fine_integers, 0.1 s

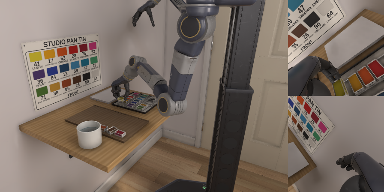R 366 -384 409, 0 0 -100, 100 0 0, 96, tips 15 -12 123, 21 106 124, 4 106 125, -13 107 122, -28 104 102. L 435 -82 51, 1 0 -100, -94 35 -1, 34, tips 15 -22 124, 23 -71 125, 6 -71 125, -10 -42 56, -22 -41 51. Base. Camera 117 965 495, 17 -91 -37, -98 -18 0
36618,-38374,40882,-22193,-22188,4,9600,1493,-1203,12307,2112,10563,12424,394,10632,12533,-1255,10667,12163,-2814,10435,10223,43451,-8243,5105,-17822,25766,-146,3411,1496,-2174,12421,2349,-7068,12533,622,-7101,12513,-1025,-4182,5597,-2177,-4149,5086,0,0,0

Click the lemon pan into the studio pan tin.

36618,-38348,40890,-22200,-22196,4,9600,1492,-1200,12307,2113,10562,12425,393,10631,12533,-1256,10666,12164,-2815,10434,10224,43632,-8641,4627,-17808,25783,-240,1962,1791,-5047,11527,2162,-5614,12212,561,-5819,12073,-1001,-4170,5652,-2133,-4149,5070,-13,15,0
